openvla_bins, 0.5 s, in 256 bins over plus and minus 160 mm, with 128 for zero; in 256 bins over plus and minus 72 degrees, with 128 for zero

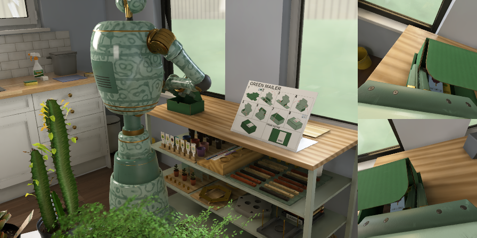R 91 -151 2245, 60 35 71, 69 21 -69, 2. L -44 -186 2372, 58 34 74, 74 16 -65, 2. Base. Camera 677, -4 -95 -31

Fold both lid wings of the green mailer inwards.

124 142 129 141 131 116 0 125 141 128 140 131 117 0 128 128 128
